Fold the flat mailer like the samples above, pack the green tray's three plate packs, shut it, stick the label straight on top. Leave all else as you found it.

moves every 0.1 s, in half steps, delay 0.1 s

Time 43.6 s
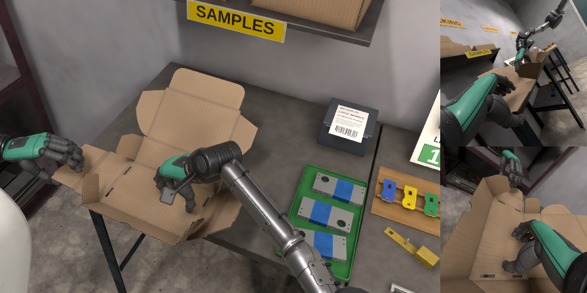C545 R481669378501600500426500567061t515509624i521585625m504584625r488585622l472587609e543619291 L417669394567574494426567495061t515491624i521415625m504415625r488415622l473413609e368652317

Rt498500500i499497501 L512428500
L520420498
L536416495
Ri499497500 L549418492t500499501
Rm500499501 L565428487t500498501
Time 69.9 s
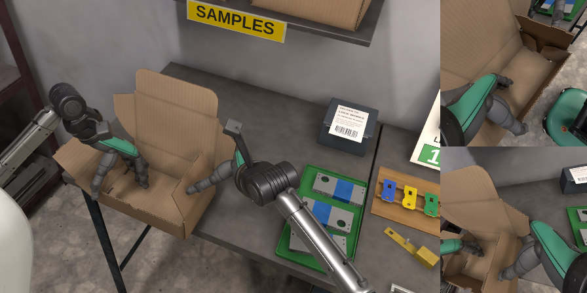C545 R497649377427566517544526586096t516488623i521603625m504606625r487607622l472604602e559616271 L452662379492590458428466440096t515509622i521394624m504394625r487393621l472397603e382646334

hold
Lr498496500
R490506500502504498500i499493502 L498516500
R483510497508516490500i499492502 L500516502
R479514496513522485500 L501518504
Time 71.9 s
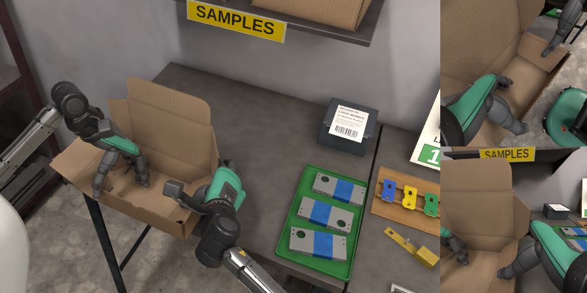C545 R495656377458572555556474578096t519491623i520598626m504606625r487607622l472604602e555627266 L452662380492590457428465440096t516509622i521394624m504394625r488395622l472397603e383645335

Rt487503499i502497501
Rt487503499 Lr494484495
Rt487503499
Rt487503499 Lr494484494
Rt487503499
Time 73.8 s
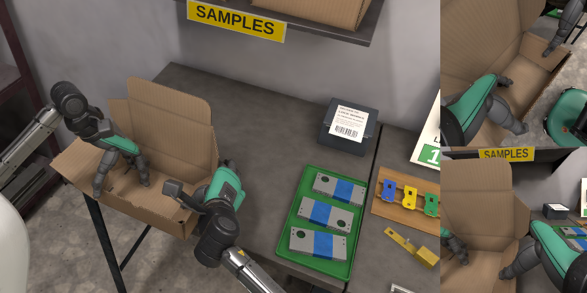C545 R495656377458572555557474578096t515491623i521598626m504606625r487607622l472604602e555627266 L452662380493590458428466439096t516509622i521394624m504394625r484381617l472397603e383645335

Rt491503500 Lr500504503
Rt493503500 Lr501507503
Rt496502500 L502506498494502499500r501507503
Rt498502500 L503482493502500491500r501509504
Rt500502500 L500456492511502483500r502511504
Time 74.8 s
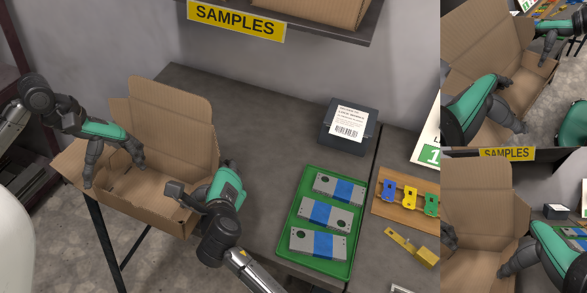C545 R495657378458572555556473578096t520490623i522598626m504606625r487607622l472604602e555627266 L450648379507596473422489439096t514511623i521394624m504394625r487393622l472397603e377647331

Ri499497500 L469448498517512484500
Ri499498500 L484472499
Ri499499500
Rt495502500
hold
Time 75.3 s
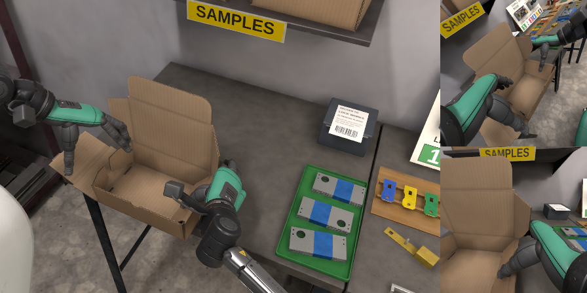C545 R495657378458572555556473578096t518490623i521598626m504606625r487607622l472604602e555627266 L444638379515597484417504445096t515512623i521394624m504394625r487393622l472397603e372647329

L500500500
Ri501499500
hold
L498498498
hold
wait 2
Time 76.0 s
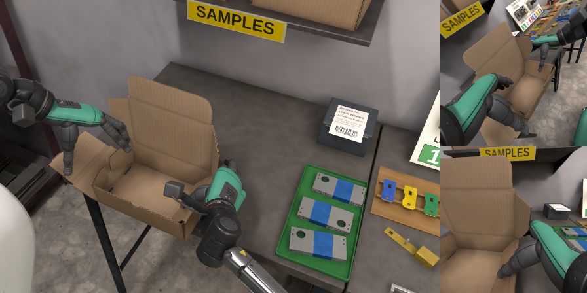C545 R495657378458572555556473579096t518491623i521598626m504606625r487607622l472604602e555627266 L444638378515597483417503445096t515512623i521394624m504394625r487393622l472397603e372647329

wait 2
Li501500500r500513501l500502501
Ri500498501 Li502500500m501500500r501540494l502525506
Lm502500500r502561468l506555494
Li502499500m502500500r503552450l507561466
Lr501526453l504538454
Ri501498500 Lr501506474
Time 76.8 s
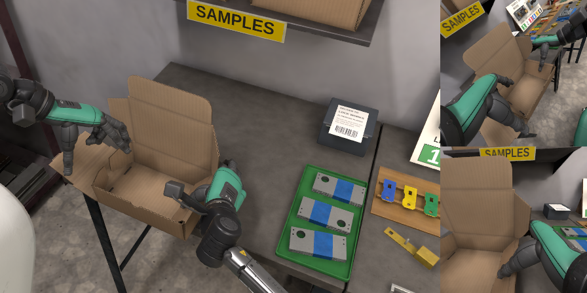C545 R495657378458572555556473578096t518491623i521598626m504606625r487607622l472604602e555627266 L444638379515597483417503445096t515512623i523395625m506394625r489458584l478459587e372647329

Ri501499500 Ll500499484
Lr501500497
Ll500499497
Ri501500500 Lr500500498l500500498
Ri500500499 Lr500500499
Ri500500499
Ri500499500
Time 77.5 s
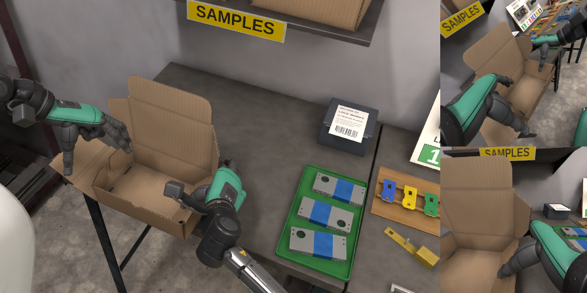C545 R495657378458572555556473579096t518491623i521598626m504606625r487607622l472604602e555627266 L444638379515597483417503445096t515512623i524395624m506394625r490460566l478461560e372647329

Ri500497502
Ri500496502
Ri500497501
Ri500497500
Ri500499500
hold
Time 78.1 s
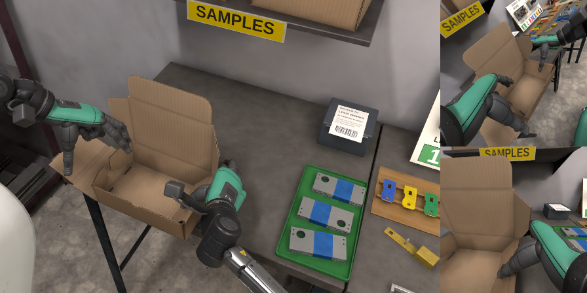C545 R495657378458572555556473578096t518491623i521597626m504606625r487607622l472604602e555627266 L444638379515597483417503445096t515512623i524395624m506394625r490460566l478461560e372647329

hold
Ri500499500
hold
hold
hold
hold
hold
hold
Ri500498501
hold
hold
hold
Ri501498500
Ri501499500
Ri501500500
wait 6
Ri500500499
hold
hold
hold
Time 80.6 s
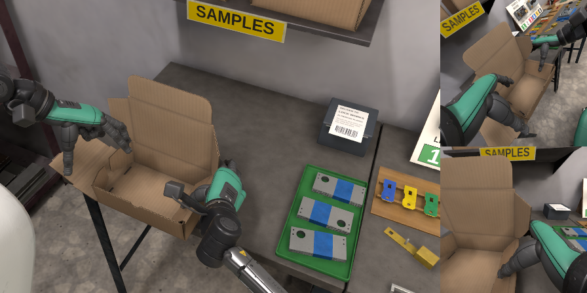C545 R495657378458572555556473579096t518491623i521598625m504606625r487607622l472604602e555627266 L444638379515597483417503445096t515512623i524395624m506394625r490460566l478461560e372647329

Ri500499501
Rt495501499i500498501
Rt499501500i500497502
Rt496501500i500496501
Rt496501500
Rt494501500
Ri500498500 L500500500
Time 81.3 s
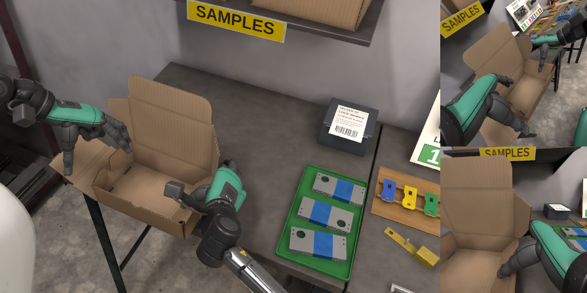C545 R495657378458572555556473578096t519491623i521597626m504606625r487607622l472604602e555627266 L444638379515597483417503445096t515512623i524395624m506394625r490460566l478461560e372647329

Ri500499500
Rt496501500
Rt494502500i500498501
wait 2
Ri500498500
hold
Rt496501500i500499500
Rt495501500
hold
Rt494501499i501499500
hold
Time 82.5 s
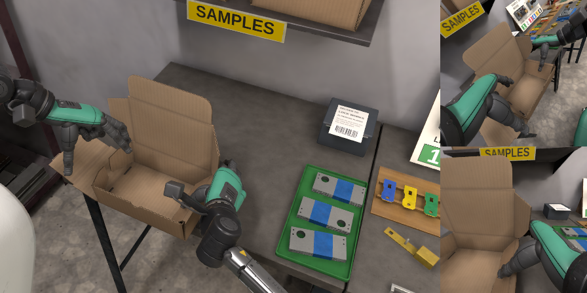C545 R495657378458572555556473579096t518491624i520598626m504606625r487607622l472604602e555627266 L444638379515597483417503445096t515512623i524395624m506394625r490460566l478461560e372647329

hold
Rt495501500
Rt495501500i500498501
Rt497501500
Rt496501500
Rt495501500i500498500
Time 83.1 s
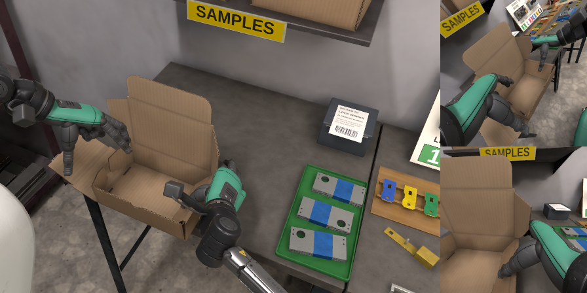C545 R495657378458572555556473578096t518491623i521598626m504606625r487607622l472604602e555627266 L444638379515597483417503445096t515512623i524395624m506394625r490460566l478461560e372647329

hold
Ri500499500
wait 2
Rt496501499
Rt495501499
Rt496501500
Rt495501500i501499500
Rt497501500
Rt495501499
Rt499500500i500498501
Rt494501500
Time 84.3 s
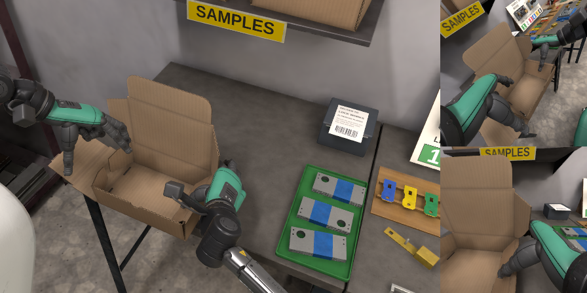C545 R495657378458572555556473579095t518492623i521597626m504606625r487607622l472604602e555627266 L444638379515597483417503445096t515512623i524395624m506394625r490460566l478461560e372647329

Rt495501500
Rt494501500i500498500
Ri500499500
hold
Rt499501500
Rt495501499
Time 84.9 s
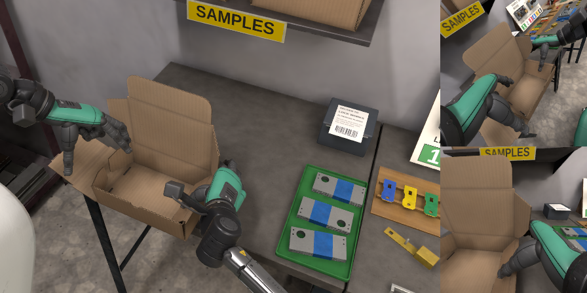C545 R495657378458572555556473579096t518491623i521597626m504606625r487607622l472604602e555627266 L444638379515597483417503445096t515512623i524395624m506394625r490460566l478461560e372647329

hold
hold
Rt496501500
Rt494501500 L485506517502492500500t500495501i500508501m500506500
Rt496501500i500499500 L459518547504478497500t500489501i500513501m500512500
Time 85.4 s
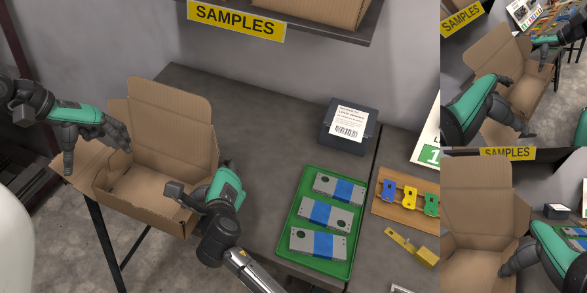C545 R495657378458572555556473578096t518492623i521598626m504606625r487607622l472604602e555627266 L444638379515597483417503445096t515512623i524395624m506394625r490460566l478461560e372647329

Rt494501500i501500500 L440534567504468497500t500489501i500513500m500512500
Ri501500500 L442546567504464499500t500487500i500511500m500512500
Rt496501500i501500500 L459552551504468499500t500488500i500512500m500512500
Rt495501500i500499500 L482556530504476499500t500488500i500513500m500512500e499522464
L499560515504484499500t500487500i500512500m500512500
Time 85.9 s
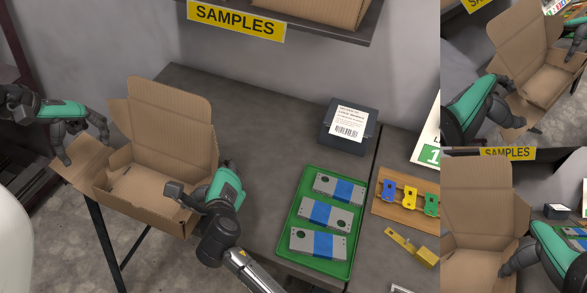C545 R495657378458572555556473579096t518492623i521598626m504606625r487607622l472604602e555627266 L433646392520597490433506426069t515496624i524413625m506411625r490460566l478461560e367649323

Rt495501499 L506562509502486500500t500489500i500510500m500512500
Rt499500500i500498501 L511552504502488500500t500490500i500505500m500505500
Rt496501500 L520538498502490500500t500498500i500503500m500505500
Rt495501500 L529520494t500498500m500503500
Ri500499500 L533508491t500498500i500503500m500502500
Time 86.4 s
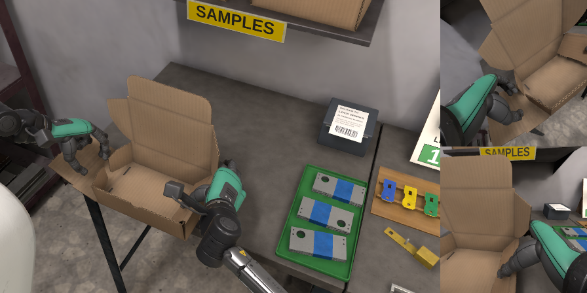C545 R495657378458572555556473579096t519491623i521598626m504606625r487607622l472604602e555627266 L434660395522597494442508419040t515481624i524427625m506424625r490460566l478461560e369653316

Rt494501499 L534502489t501486497i499508498m500506498r500499498l501499498
L536500487t502475493i499512497m500511496r500500497
Ri499500500 L536500487t499501500i500498500m500500501r500500501l501500500
Rt499500500 L536498489i501492502m500496502r500500502
Rt495501500 L529500492i501489503
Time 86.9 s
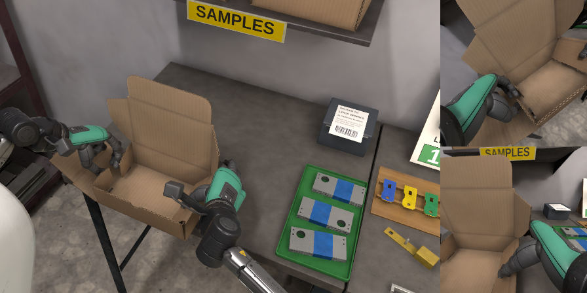C545 R495657378458572555556473579095t518492623i521598626m504606625r487607622l472604602e555627266 L442661393522597495443509418015t516465621i523436623m506434623r490460564l479460558e373655316

Rt499500500 Lt500507501i501493501l500500501
Rt494501500i501500500 L504500499t501504501i501496500
hold
hold
Ri501500500 Lt501501500i500499500
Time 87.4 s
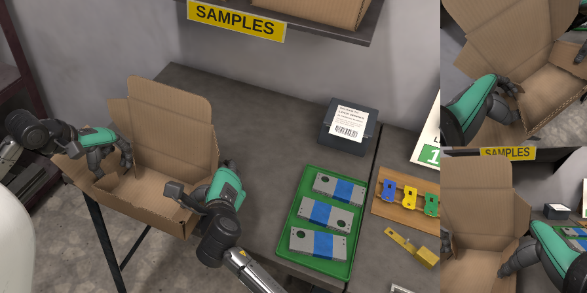C545 R495657378458572555556473579096t519492623i520598626m504606625r487607622l472604602e555627266 L447661391522597495443509418038t514479624i524425626m506428625r490460566l479461560e375655316

Li500501500
hold
Lt501500500i500502500
hold
Lt501499500
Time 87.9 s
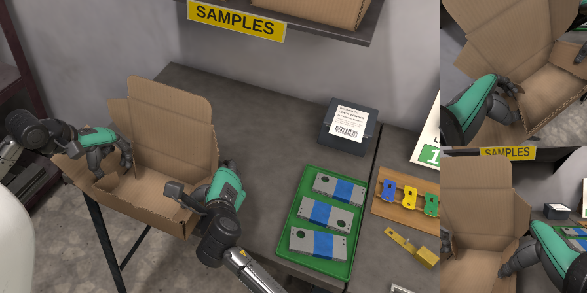C545 R495657378458572555556473579096t518492623i521598626m504606625r487607622l472604602e555627266 L447661391522597495443509418038t515480625i524426626m506428625r490460566l479461560e375655316

Li500501500
hold
Ri500499500 Lt501499500
hold
Lt501498500
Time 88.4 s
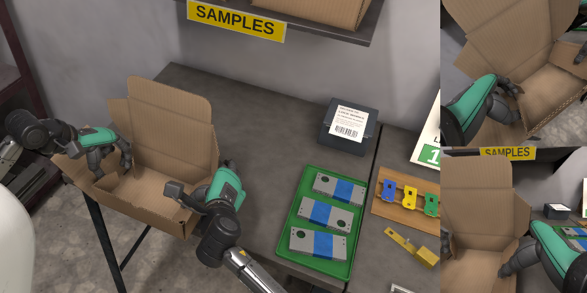C545 R495657378458572555556473579096t518492623i521598626m504606625r487607622l472604602e555627266 L447661391522597495443509418037t515480625i524428626m506428625r490460566l479461560e375655316

hold
Rt497500500i500499501
Rt495501500
Rt495501499i500498500
Ri500498500 Li499500500
Ri500499500
Ri500501500
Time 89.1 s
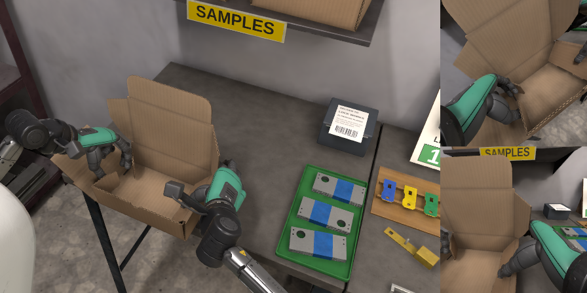C545 R495657378458572555556473579095t518492623i521597626m504606625r487607622l472604602e555627266 L447661391522597495443509418035t515478625i524428626m506428625r490460566l479461560e375655316

Rt496500500
Lt500500499i501499500
Ri501500500
Rt499500500 L498494500
Rt495501500 L487472505497500495500t500501500i501499499
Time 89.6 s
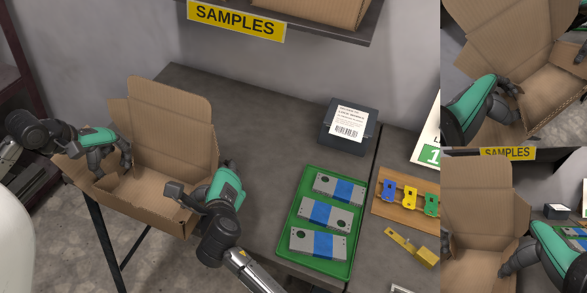C545 R495657378458572555556473579096t518492623i521599626m504606625r487607622l472604602e555627266 L447661391522597495443509418035t515478624i523428625m506428625r490460566l479461560e375655316

Rt499500500 L469448510494500489500
Rt494501500i500501500 L445438519491504484500
L424444528490508480500m500501500e483486516
Rt493501499i500500499 L405452534489512476500t500494499i499502500m500503499r500500498l500500499e478484515
Ri500500499 L397462537489516474500t500500501i499500501m501500500r499500500e479482517
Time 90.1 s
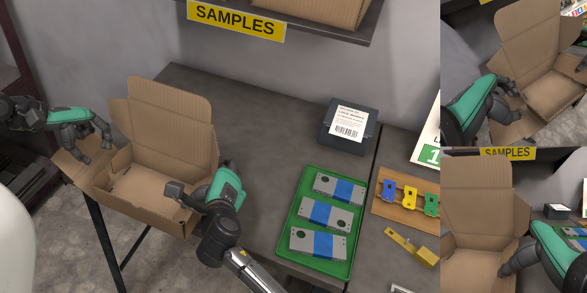C545 R495657378458572555556473579096t519492623i521600626m504606625r487607622l472604602e555627266 L437650394532594489442510420036t515479624i524427624m506428625r490460566l479461560e372653319

L389478539487516474500t500496500i499501501m500502500r500500499e478478521
Rt499500500i500501500 L391500536487516474500t500503501i500499501m500498501r500500501
Rt495500500 L404526530485514475500l500500501
Rt496500500i500498501 L427548523485514477500m500498500
Rt494501500i499497501 L460566514488512482500
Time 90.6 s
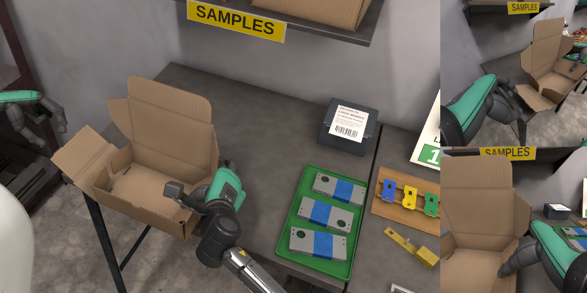C545 R495657378458572555556473579096t518492623i521600625m504606625r487607622l472604602e555627266 L410647403551581472434517427035t515478624i524427626m506428626r490460566l479461559e367648324

Ri499497501 L489570504491508487500
Rt497500500 L517560493494504493500
Rt497500499i500498500 L535540483497504496500
Rt495501499 L545516479
L547496478506504499500
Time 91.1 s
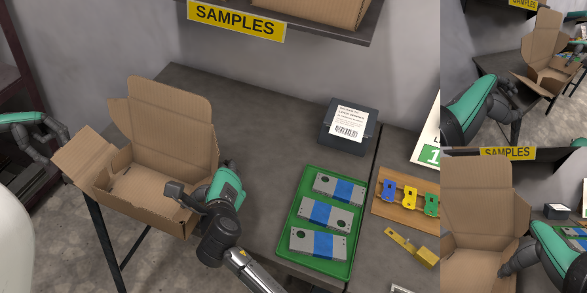C545 R495657378458573555556473579095t519492623i520597626m504606625r487607622l472604602e555627266 L411661402556574464431519431036t515479624i524427626m506428625r490460566l479461560e369649323

L541478481514510499500
Rt494501500i501499501 L532462487522516498500
Rt496501500i501498501 L527458491528520496500
Rt495501500i501498501 L525460491532522496500
Rt496501500i500498500 L523468491534524495500
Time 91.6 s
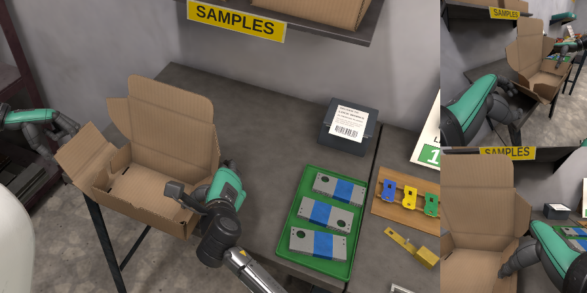C545 R495657378458573555556473579096t518491623i521598626m504606625r487607622l472604602e555627266 L419654398554579470424530443036t515479624i523428626m506428625r490460566l479461560e372651322

Ri500499500 L521472492534524495500
Rt499500500 L520476490531524494500i501498500
Rt495501500i501500500 L516478491529520494500
Rt496501500 L511486494518512496500
hold
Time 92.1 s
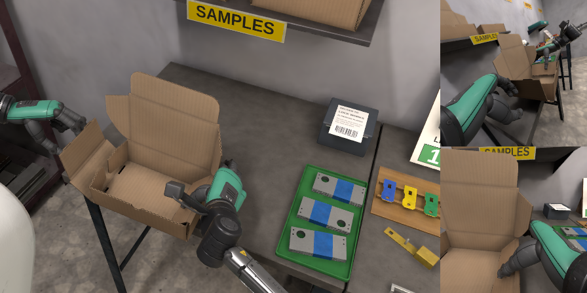C545 R495657378458572555556473579096t518491623i521598626m504606625r487607622l472604602e555627265 L424648397552583483417546469036t515479625i524429625m506428625r490460566l479461560e373651323

Rt495501500
Rt497501500 L498500502500500500500
Rt496501500i500501500
L500500500
Rt495501500
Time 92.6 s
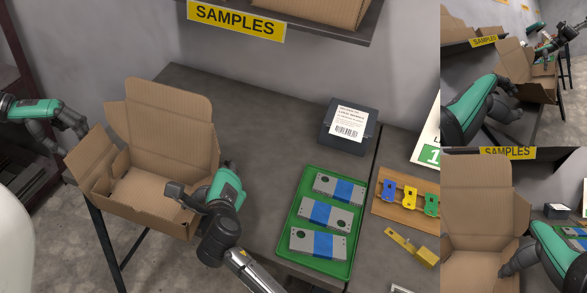C545 R495658378458573554556473579096t517491623i521598626m504606625r487607622l472604602e555627266 L424648397552584483416546471036t515479625i524427625m506428625r490460566l479461560e373651324

R500502500i499500500
Rt496501500
Rt495501500
Rt495501499
Rt496501499
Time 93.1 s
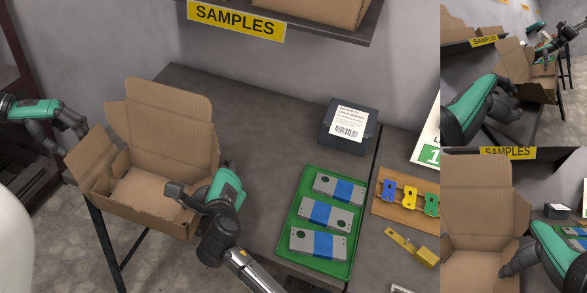C545 R495658378458573554556473579096t517492624i520599626m504606625r487607622l472604602e555627266 L424648396552584483416546470036t515479625i524427625m506428625r490460566l479461560e373651324

Rt495501499i500501500
Rt496501500
hold
Rt496501500
Rt497501500i500500499
Rt496501500i501501499
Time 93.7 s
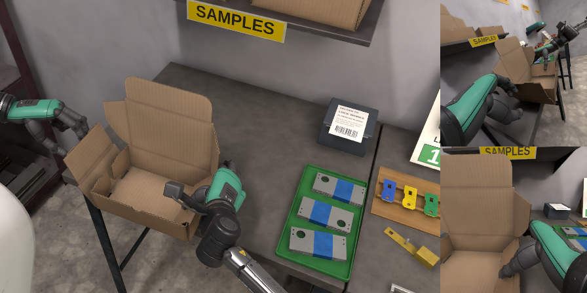C545 R495658378458573554556473579096t516492623i520600626m504606625r487607622l472604602e555627266 L424648397552584483416546470036t515479625i524427626m506428625r490460566l479461560e373651324

Rt497501500
Ri501503500
Ri500501500
hold
Rt496501500i500500499
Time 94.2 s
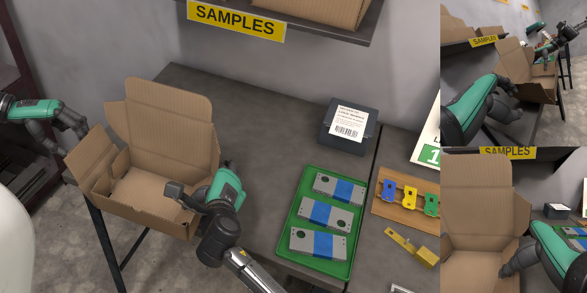C545 R495658378458573554556473579096t516492623i521603625m504606625r487607622l472604602e555627266 L424648396552584483416546470036t515479625i524427626m506428625r490460566l479461560e373651324

hold
Rt496501499i499500500
Ri499498501
Rt497500500i499496502
Rt498500500i500496501
Rt496501500i500496501
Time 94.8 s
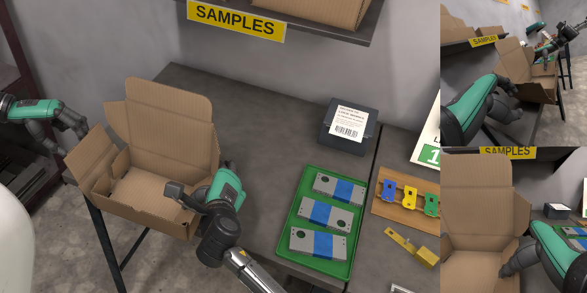C545 R495658378458573554556473579096t517492623i520601625m504606625r487607622l472604602e555627266 L424648397552584483416546470036t515479625i524427626m506428625r490460566l479461560e373651324

Rt497501499
Rt500500499
Rt496501500
Ri501500500
Rt494501500
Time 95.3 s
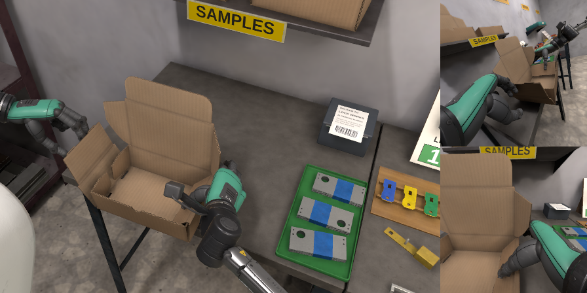C545 R495658378458573554556473579095t518492623i520597626m504606625r487607622l472604602e555627266 L424648397552584483416546470036t515479625i524427626m506428625r490460566l479461560e373651324

Rt499500500
Rt496501500
Rt498500500
Ri500501500
Rt500500499
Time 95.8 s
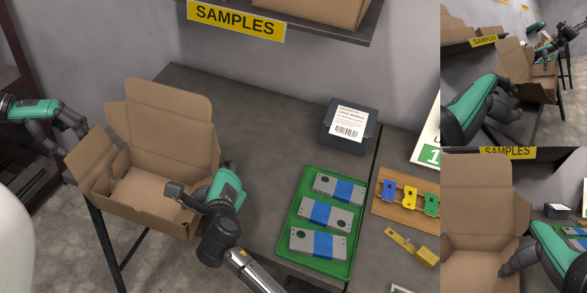C545 R495658378458573554556473579095t518492623i521597626m504606625r487607622l472604602e555627266 L424648397552584483416546470036t515479625i524427626m506428625r490460566l479461560e373651324

Rt496501500
Rt495501500
Rt494501500
hold
hold
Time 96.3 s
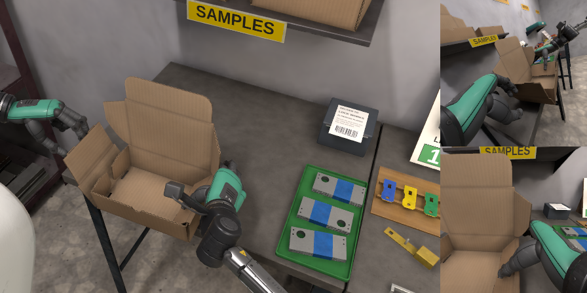C545 R495658378458573554556473579096t517492623i521599626m504606625r487607622l472604602e555627266 L424648397552584483416546470036t515479625i524427626m506428625r490460566l479461560e373651324

Rt498500500i500501500
Rt496501500
hold
Rt497501500i500500499
Rt495501499i500501499
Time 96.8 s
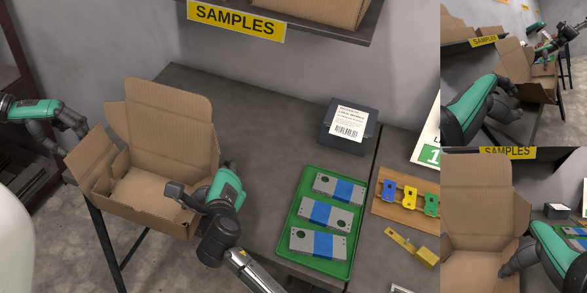C545 R495658378458573554556473579096t517492623i521600626m504606625r487607622l472604602e555627266 L424648397552584483416546470036t515479625i524427626m506428625r490460566l479461560e373651324

Rt496501500i500502499
Rt497500500
Rt496501500i499500500
hold
Rt497501500i500498501
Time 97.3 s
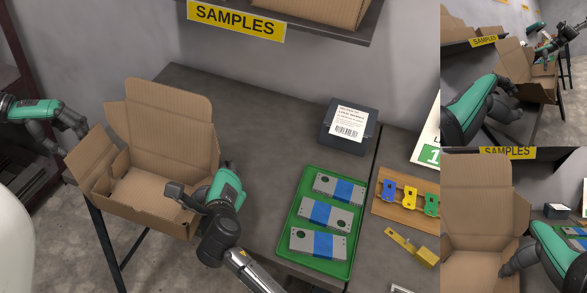C545 R495658378458573554556473579096t517492623i521601625m504606625r487607622l472604602e555627266 L424648396552584483416546470036t515479625i524427626m506428625r490460566l479461560e373651324

Rt495501500i500497501
Rt496500500
Rt497500499
Rt496501499i500499500
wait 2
Rt498500500i501500500
Rt496500500
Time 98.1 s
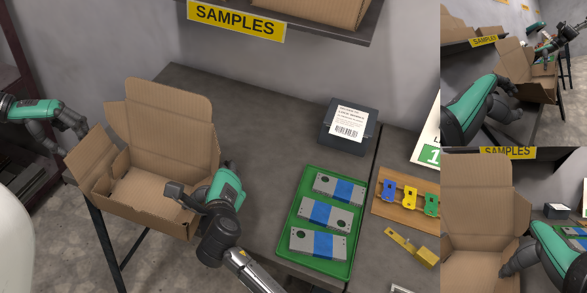C545 R495658378458573554556473579095t516492623i520598626m504606625r487607622l472604602e555627266 L424648397552584483416546470036t515479625i524427626m506428625r490460566l479461560e373651324

Rt497500500
Rt498500500
Rt496501500i500499500
hold
Rt497500500
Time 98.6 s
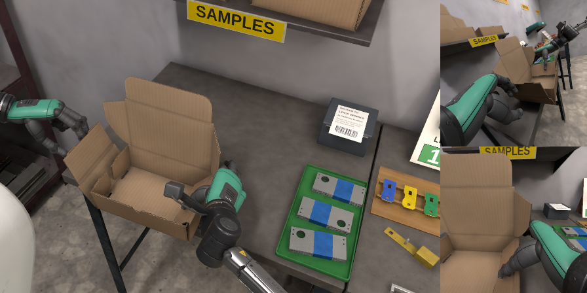C545 R495658378458573554556473579095t517492623i521598626m504606625r487607622l472604602e555627266 L424648397552584483416546470036t515479625i524427626m506428625r490460566l479461560e373651324

Rt496501500i499498501
Rt497500500
Rt495501499
Rt496501499i500499500 L498500500
R500502500502498498500i501500500 L481504506510500498500
R502504500503494495500i501501500 L457510511520498498500
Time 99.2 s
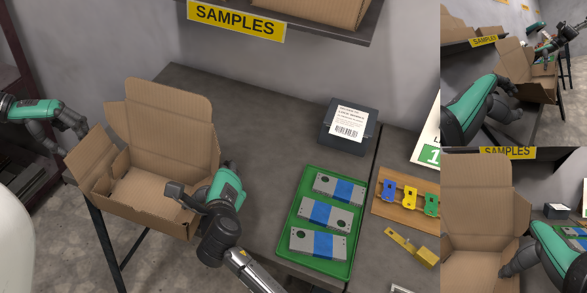C545 R495658378458573554556473579095t517492623i520597627m504606625r487607622l472604602e555627266 L424648397552584483416546470036t515479625i524427626m506428625r490460566l479461560e373651324

R504504499503492495500t495501500 L445514509525498495500
Rt495501500i500501499 L445514501529500494500i499500500
R502504500502496498500 L456516484531504492500
Rt497501500i500501499 L467516468531508492500
Rt496501500 L481512469521508494500
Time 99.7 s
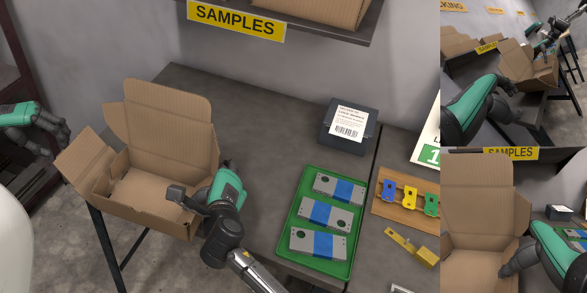C545 R495658378457573554552472580096t518492623i521598626m504606625r487607622l472604602e556627265 L413651398555583500418554480037t515479625i524427626m506428625r490460566l479461560e370653318

Rt495501500i500499501 L493504485
Ri500498501
R502502502
hold
Ri501500500
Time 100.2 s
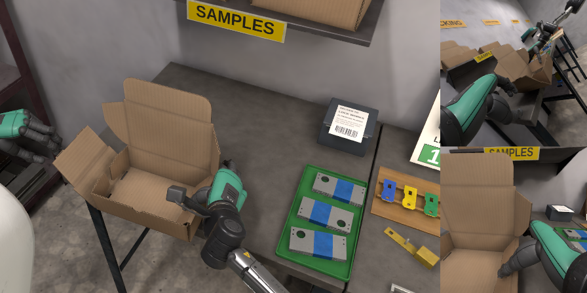C545 R495658378457573554552471581096t518492623i521598626m504606625r487607622l472604602e556627265 L410652394558581508420559490037t515479625i523427625m506428625r490460566l479461560e370654313

L500500500
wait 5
Ri499500500
hold
hold
hold
hold
Ri500501500
hold
hold
Ri501500500
hold
hold
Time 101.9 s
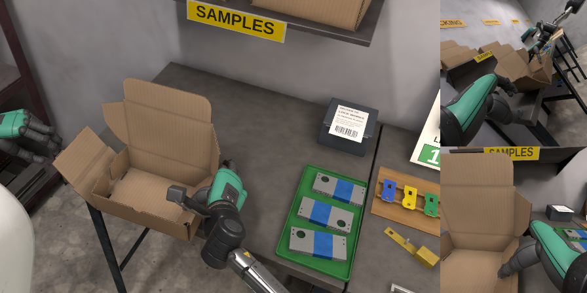C545 R495658378457573553552471581096t518492623i521599626m504606625r487607622l472604602e556627265 L410653394558581507420559490037t515479625i523427625m506428625r490460566l479461560e370654314

Ri500501499
hold
Rt496501500 L511496496500502500500
Rt494501499 L538484486500504500500
Ri500498501 L561472479500510500500e524508505
Ri500497502 L572464483500516500500
L573466489500522498500
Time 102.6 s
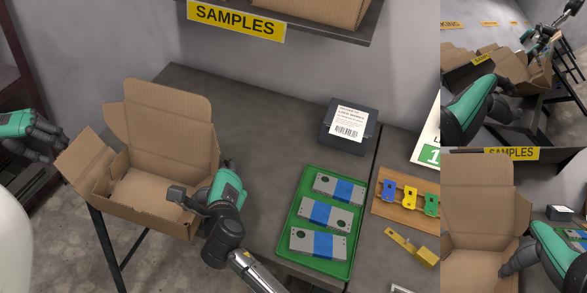C545 R495658378457573554552471581096t517492623i521600625m504606625r487607622l472604602e556627265 L416650392558581506419559493037t515479625i523427625m506428625r490460566l479461560e372655314

Rt496500500i500498500 L573478489499524494500i501500500
Rt498501500 L573494485500526492500
Rt497501500i500500499 L572508483500526490500
Rt495501500 L568518484498528490500
Rt497500500i500500501 L563528487499532494500
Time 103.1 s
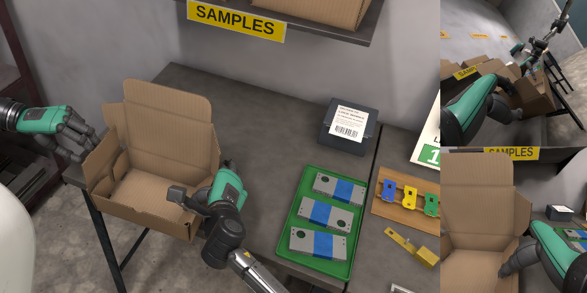C545 R495659378457573554552471581095t518492623i521597626m504606625r487607622l472604602e556627265 L435646388562578493422562509036t515479625i524428625m506428625r490460566l479461560e379654321

Rt495500500i500498501 L549528490500530498500
Rt496500500i500499501 L527518494500518500500
Rt495501500i500499500 Li500499500
Rt497501500
Rt495501500i500500499
